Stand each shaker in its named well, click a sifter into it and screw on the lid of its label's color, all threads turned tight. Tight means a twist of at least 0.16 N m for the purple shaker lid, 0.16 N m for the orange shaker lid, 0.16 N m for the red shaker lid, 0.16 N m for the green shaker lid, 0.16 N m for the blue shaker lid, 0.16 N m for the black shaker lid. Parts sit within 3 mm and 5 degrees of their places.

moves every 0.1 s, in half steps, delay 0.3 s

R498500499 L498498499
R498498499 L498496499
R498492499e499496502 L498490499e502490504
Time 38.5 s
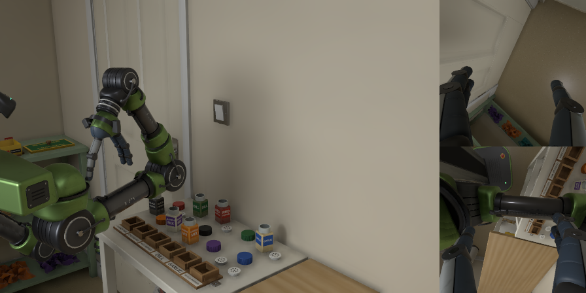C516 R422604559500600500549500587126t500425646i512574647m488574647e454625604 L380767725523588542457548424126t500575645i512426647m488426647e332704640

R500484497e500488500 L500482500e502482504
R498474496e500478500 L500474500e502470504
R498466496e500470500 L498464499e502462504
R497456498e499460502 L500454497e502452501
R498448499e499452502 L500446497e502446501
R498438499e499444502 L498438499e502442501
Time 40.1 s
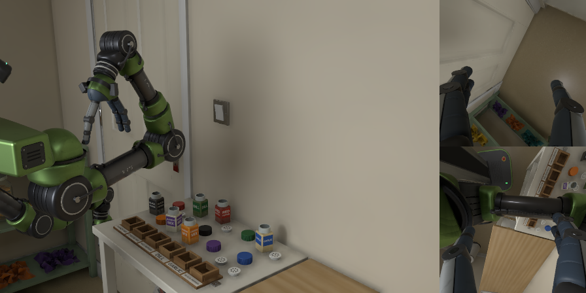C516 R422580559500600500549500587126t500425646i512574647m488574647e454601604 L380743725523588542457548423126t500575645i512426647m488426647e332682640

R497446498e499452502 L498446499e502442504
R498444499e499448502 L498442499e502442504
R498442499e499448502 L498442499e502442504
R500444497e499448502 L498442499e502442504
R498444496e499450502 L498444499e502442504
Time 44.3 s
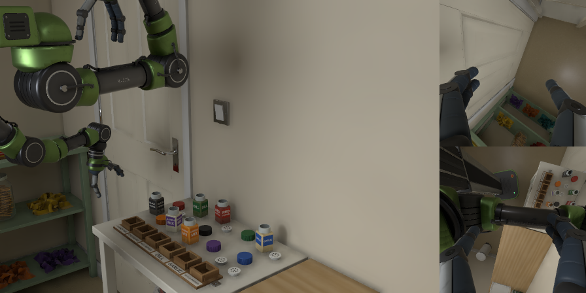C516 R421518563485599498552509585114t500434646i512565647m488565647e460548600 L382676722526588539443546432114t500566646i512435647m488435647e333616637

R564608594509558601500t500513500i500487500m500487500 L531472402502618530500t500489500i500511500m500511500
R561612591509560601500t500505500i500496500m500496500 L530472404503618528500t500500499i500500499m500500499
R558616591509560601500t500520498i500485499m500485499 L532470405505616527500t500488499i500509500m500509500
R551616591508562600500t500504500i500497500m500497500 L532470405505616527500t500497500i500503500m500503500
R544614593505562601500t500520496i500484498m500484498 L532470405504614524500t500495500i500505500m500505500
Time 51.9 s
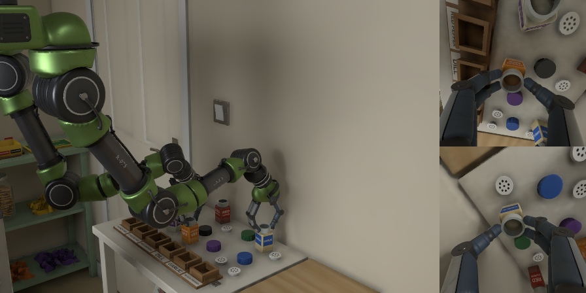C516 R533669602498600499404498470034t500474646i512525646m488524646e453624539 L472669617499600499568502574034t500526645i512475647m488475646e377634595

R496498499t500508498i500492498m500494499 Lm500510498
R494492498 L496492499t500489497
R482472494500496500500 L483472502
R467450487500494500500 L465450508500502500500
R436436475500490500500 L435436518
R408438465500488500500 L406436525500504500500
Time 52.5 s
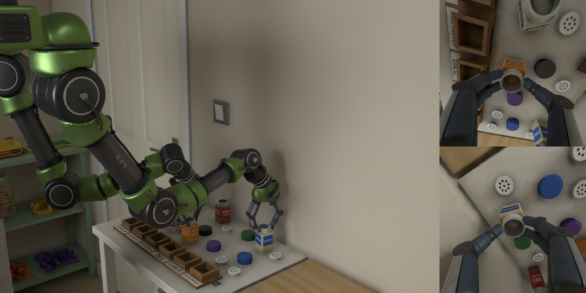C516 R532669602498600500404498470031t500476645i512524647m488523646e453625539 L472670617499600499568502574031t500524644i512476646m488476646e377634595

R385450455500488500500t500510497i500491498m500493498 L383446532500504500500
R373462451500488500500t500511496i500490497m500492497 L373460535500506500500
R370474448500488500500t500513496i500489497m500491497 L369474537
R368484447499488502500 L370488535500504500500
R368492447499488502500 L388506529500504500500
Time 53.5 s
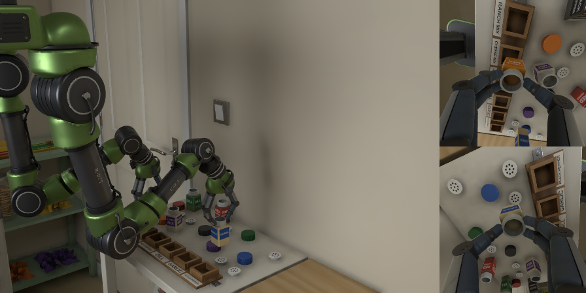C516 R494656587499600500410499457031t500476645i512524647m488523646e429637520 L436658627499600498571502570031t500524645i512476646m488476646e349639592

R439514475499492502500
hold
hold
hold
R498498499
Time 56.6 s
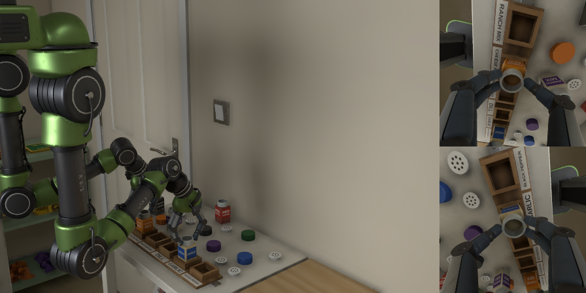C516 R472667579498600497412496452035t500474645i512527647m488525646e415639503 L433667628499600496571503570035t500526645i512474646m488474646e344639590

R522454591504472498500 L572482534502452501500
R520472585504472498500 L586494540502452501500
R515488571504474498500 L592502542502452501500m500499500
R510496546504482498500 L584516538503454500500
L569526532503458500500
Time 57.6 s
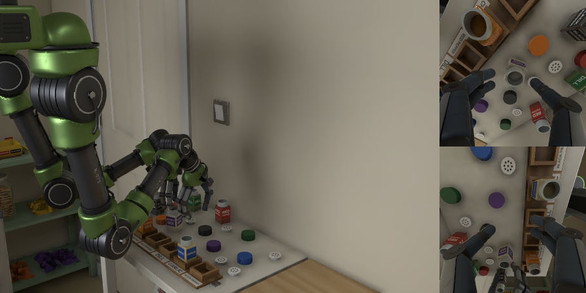C516 R478655600500600500428500431058t500462645i512537647m488537646e426637521 L455663639499600498520502598059t500539646i512463646m488463646e374635599

hold
hold
hold
R500500497
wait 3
L498518499500498500500t500496500i500504500m500504500
L500534500t500488500i500512500m500512500
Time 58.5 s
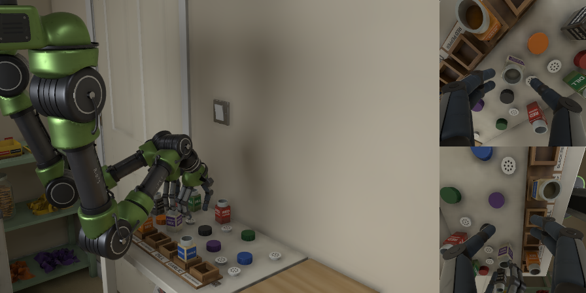C516 R478655600500600500428500431058t500462645i512537647m488537646e426637521 L456664640500600498518502598059t500539646i512463646m488463646e375635600

L500538500t500488500
L498528499500498500500t500488500i500512500m500512500
Lt500496499i500502500m500503500
Lt500493498i500505499m500505499
Lt500489496i500509498m500508498
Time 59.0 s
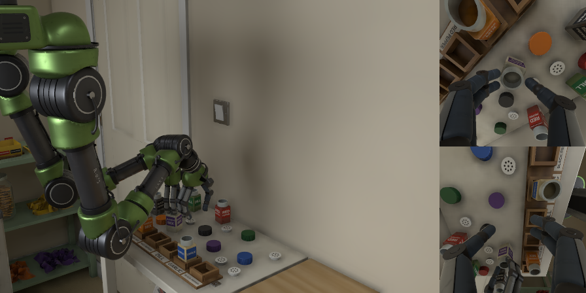C516 R478655600500600500428500431058t500462645i512537647m488537646e426637521 L457668640499600498517502599038t500528646i512473646m488473646e374635599

Lt500492498i500506499m500505499
Lt500492498i500507499m500506499
L498498499i500507498
Lt500491498i500508498m500507498
R499498502500502500500 L498494499t500489497i500509498m500508498
R503498515500514500500 L498472499500508500500t500492498i500507498m500506498
R511500534502528501500 L496450502500516500500
R519500556503540502500 L476438514500526500500
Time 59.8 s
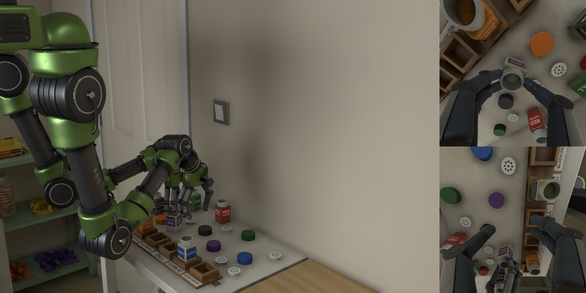C516 R478655600500600500428500431058t500462645i512537647m488537646e426637521 L457669640499600498516502599031t500524645i512476646m488477646e374635599

R527502572505544504500 L452442531500532500500
R533502587505546504500 L428456553500532500500t500491498i500508498
R535502594505546504500 L414470567500530500500t500490497i500509497m500508498
R537502598506548502500 L400482556500528500500t500488496i500510497
R539504599506548502500 L388488532500526500500
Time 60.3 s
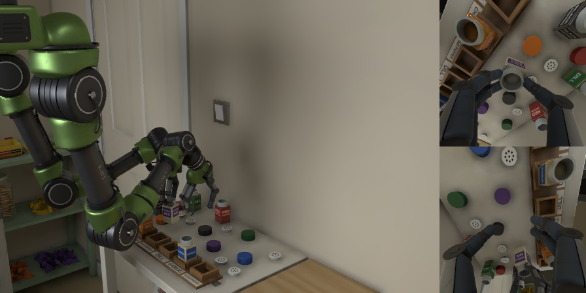C516 R482655609498600502415500448058t500462645i512537647m488537646e429635528 L453661642499600498530502595031t500524645i512476646m488476646e372635600

R539506599507548501500 L385494494501526498500t500489497m500509498
R538506601507546501500 L389498466501524498500
R537508598507546501500 L401506460500522500500
R538510597507546501500 L419510467500520500500
R537516593507548501500 L446508481500514500500
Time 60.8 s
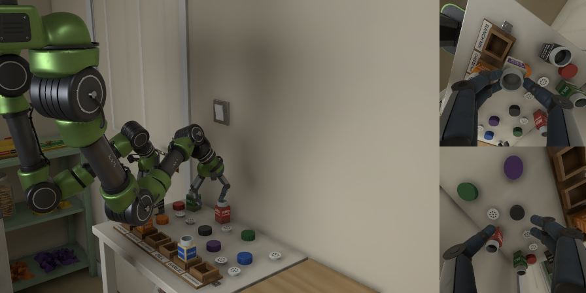C516 R489657627497600505403499475058t500462645i512537647m488537646e436627546 L435658650499600498546502589031t500524645i512476646m488476646e358638598

R535520588507548501500
R529528576506546499500
R523532561506542499500
R513524536504530498500 L498500496
R506514515
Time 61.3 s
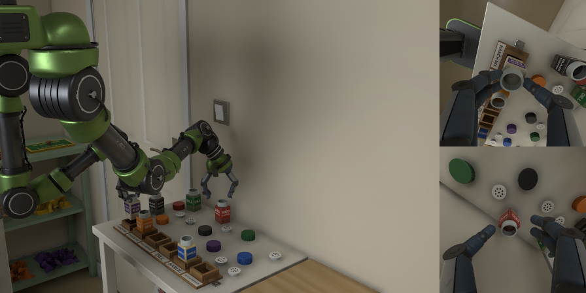C516 R497660649499599510401498510058t500462645i512537647m488537646e443613565 L420659645500600499556501583031t500524645i512476646m488477646e344639589

hold
R500500497
hold
hold
hold
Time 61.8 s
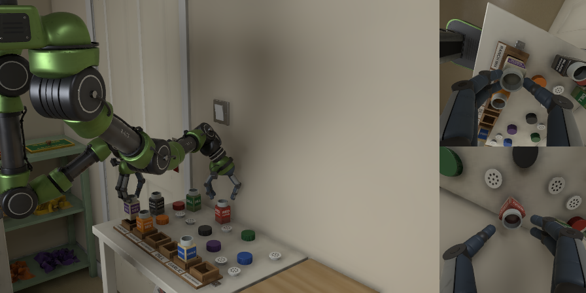C516 R500664655502599512404498526058t500462645i512537647m488537646e446601574 L419660645499600498557502582031t500524645i512476646m488477646e343639589

hold
hold
R499498494
L501498496
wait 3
L500504497502502501500
L500510497500504503500
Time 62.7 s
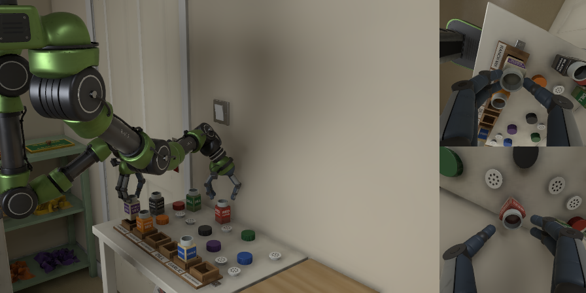C516 R500664655502599512404498526058t500462645i512537647m488537646e446601574 L420660645499600498557502582031t500524645i512476646m488477646e343639589

L500516497
L500520497
L500524497
L500528497
L497528498
L498524499
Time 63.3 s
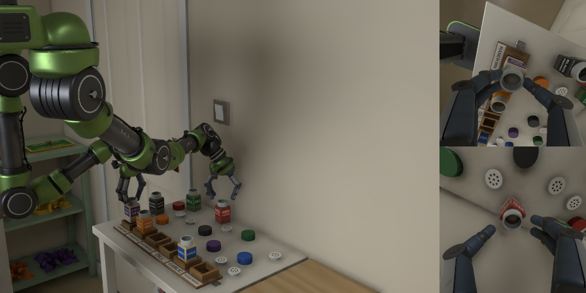C516 R500664655502599512404498526058t500462645i512537647m488537646e446601574 L420662645498600498558502581031t500524645i512476646m488477646e343639589

L498514499
hold
L500502497
hold
hold
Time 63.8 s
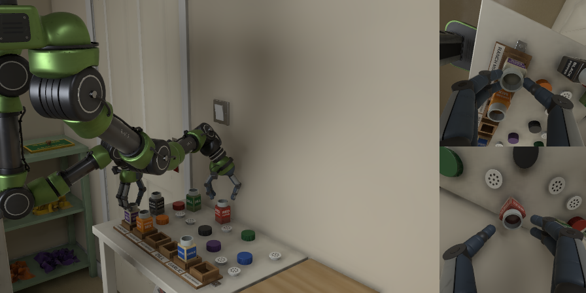C516 R500664655502599512404498526058t500462645i512537647m488537646e446601574 L420667645498600498558503581031t500524645i512476646m488477646e341639588

R500516497500502500500t500508500i500492500m500492500 Lt500495499i500506499m500505499
R498532496t500512500i500488500m500488500 L500500497t500499500i500500501m500500501
R499536494t500512500i500488500m500488500 Lt500501500i500498500m500498500
R500526497t500504500i500497500m500497500 L496496499500498500500t500503500i500497500m500497500
Rt500504499i500497499m500497499 L479478511501488498500t500504500i500496500m500496500
Rt500507498i500494498m500495499 L456456527501476498500t500508500i500492500m500492500
Rt500513496i500489497m500490498 L426442546501464498500t500511500i500490500m500489500
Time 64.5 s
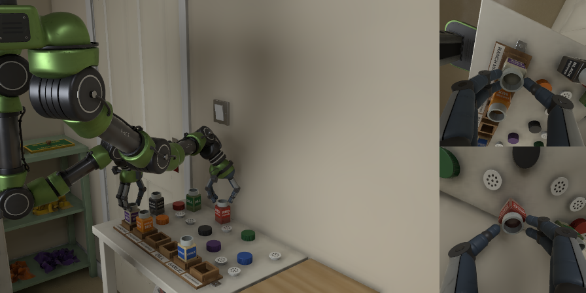C516 R500668655502599512404498527039t500472645i512528647m488527646e447601574 L420667645498600498558502581033t500525645i512474647m488475647e341639588

L403440561501458498500m500491500
Rt500511497m500491498 L386448570501454498500
L381456574503454500500
R498496496 L390470569503454500500
R497492495 L406484558503456500500
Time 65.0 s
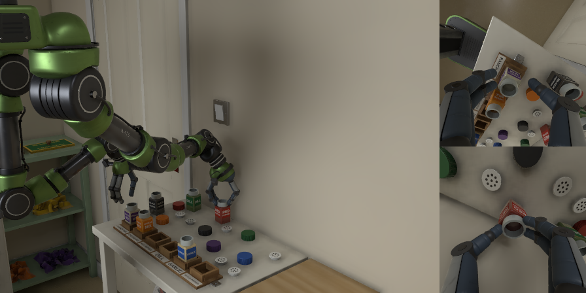C516 R500670655502599512404498527031t500476644i512524646m488524646e447600575 L412661650499600499547502588052t500535645i512466647m488466647e341639586

R486470486500498500500 L436494539502468501500
R470446474
R443436450500496500500
R419438428500494500500
R398452412500492500500
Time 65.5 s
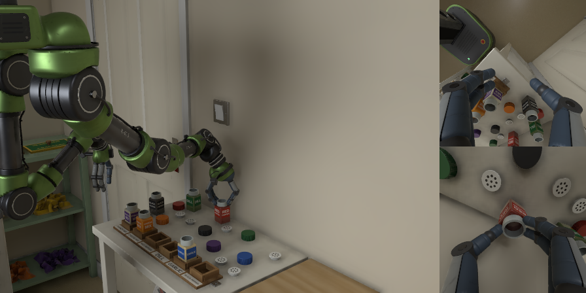C516 R499669655502599512404498527031t500476644i512524646m488524646e446602574 L390655665501600499516500599058t500538645i512463647m488463647e342639585

R391464406499492502500
R386476402499492502500
R386484402499494502500
R386492402499494502500
R386498402499494502500
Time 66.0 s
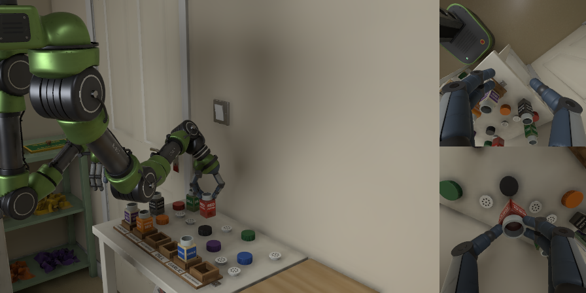C516 R484658642502599513403499523031t500476644i512524646m488524646e436619560 L389655665500600500513500599058t500538645i512463647m488463647e343639585

R386504402499492502500
R387508404499492502500
R400514414499492502500
R416518429
R445514454500496500500
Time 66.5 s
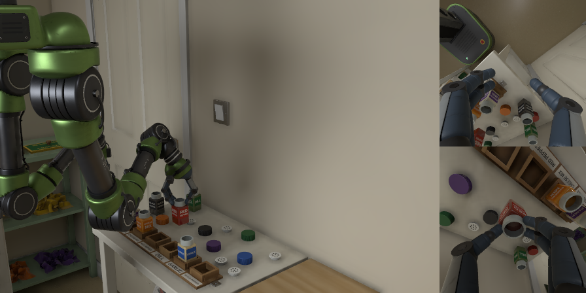C516 R464656626501599513402498519031t500476644i512524646m488524646e425631541 L389655666500600500513500599058t500538645i512463647m488463647e343639585

R471508475
hold
hold
hold
hold
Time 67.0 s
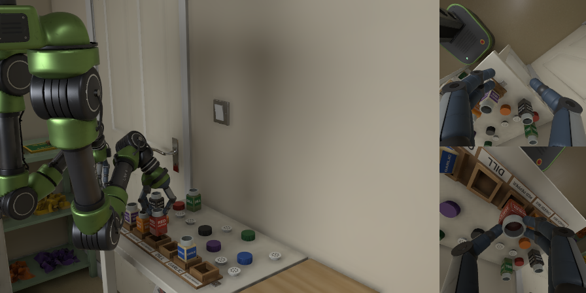C516 R446659611500599513401498515031t500476644i512524646m488524646e419636528 L389655665500600500513500599058t500538645i512463647m488463647e343639585

R498508496500502503500
R498516496500506503500
R500522497
R500522497502504501500
R500526497
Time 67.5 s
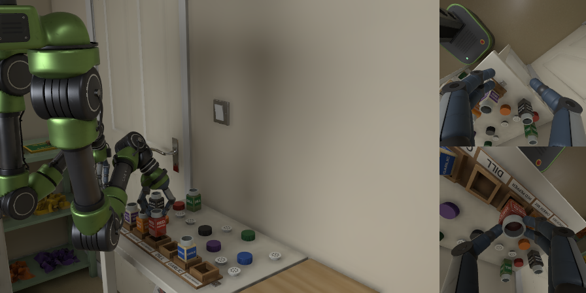C516 R446660611500599512401498515031t500476644i512524646m488524646e419636527 L389655665500600500513500599058t500538645i512463647m488463647e343639585

R500530497
R500530497
R500524497
R500514497
hold
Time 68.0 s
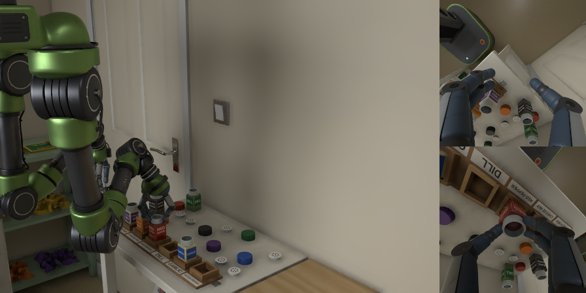C516 R446666611499599513402497517031t500476644i512524646m488524646e419637526 L389655665500600500513500599058t500538645i512463647m488463647e343639585

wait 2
Rt500505499i500496499m500495499
R500500497t500499500i500499500m500499500
Rt500498500i500502500m500502500
R497494500500498500500t500497500i500503500m500503500
R495476516497488500500t500497500i500504500m500504500
R493458538497478500500t500492500i500508500m500508500
R489452573496468499500t500490501i500509500m500510500
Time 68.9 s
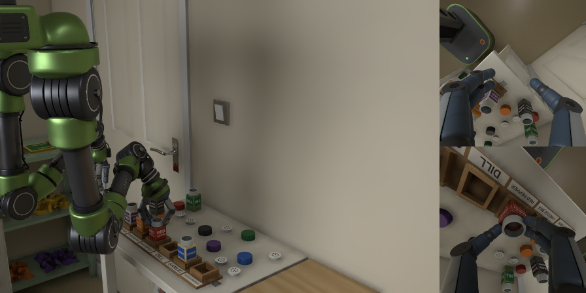C516 R446668611499599513402497517035t500474644i512526646m488526646e418637525 L389655665500600500513500599058t500538645i512463647m488463647e343639585

R484456602496462499500t500491501 L498498499
R480468622493458499500i500505501
R480478632493458499500
R480488635494458498500
R479494636494458498500t500499500
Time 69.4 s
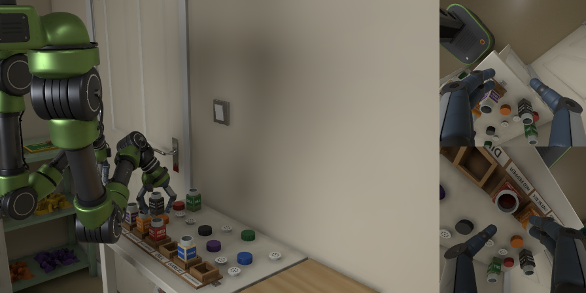C516 R444661623497599510400497500055t500463645i512535646m488536646e419634534 L389655665500600500513500599058t500538645i512463647m488463647e343639585

R478500635494460498500
R478506635494460498500
R479510634495458496500
R480514632495456496500
R481518615498456496500
